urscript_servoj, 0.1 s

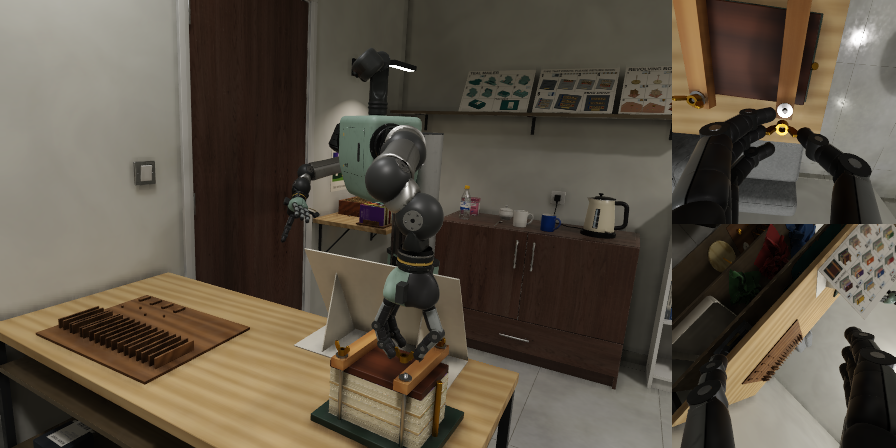R joints 113 127 -139 142 -47 13 2, 279 -221 201, 34 76 -56, -31 65 69, 126, tips 0 -76 145, 23 74 147, 0 74 147, -23 74 147. L joints 100 66 -146 19 -78 48 -6, 338 815 219, 0 -5 -100, -63 78 -4, 34, tips 0 24 144, 23 -18 145, 0 -28 147, -23 -17 145. Torso joints 819. Base. Camera 715 1487 592, -33 -92 -21, -94 33 4
servoj([1.9733, 2.2244, -2.4270, 2.4701, -0.8229, 0.2263, 0.0365]) # right
rq_move(0) # right
set_thumb([0.000, -0.076, 0.145]) # right
set_index([0.023, 0.074, 0.147]) # right
set_middle([0.000, 0.074, 0.147]) # right
set_ring([-0.023, 0.074, 0.147]) # right
servoj([1.7381, 1.1585, -2.5523, 0.3321, -1.3547, 0.8340, -0.1017]) # left
rq_move(187) # left
set_thumb([0.000, 0.024, 0.144]) # left
set_index([0.023, -0.018, 0.145]) # left
set_middle([0.000, -0.028, 0.147]) # left
set_ring([-0.023, -0.017, 0.145]) # left
set_torso([0.819])
set_base([0.000, 0.000, 0.0000])

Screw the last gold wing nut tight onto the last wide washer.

servoj([1.9719, 2.2262, -2.4291, 2.4686, -0.8223, 0.2272, 0.0317]) # right
set_index([0.023, 0.074, 0.146]) # right
servoj([1.6861, 1.1434, -2.5377, 0.2844, -1.3530, 0.8675, -0.1125]) # left
rq_move(216) # left
set_thumb([0.000, 0.016, 0.142]) # left
set_middle([0.000, -0.014, 0.143]) # left
set_torso([0.820])
set_base([0.000, 0.000, 0.0002])
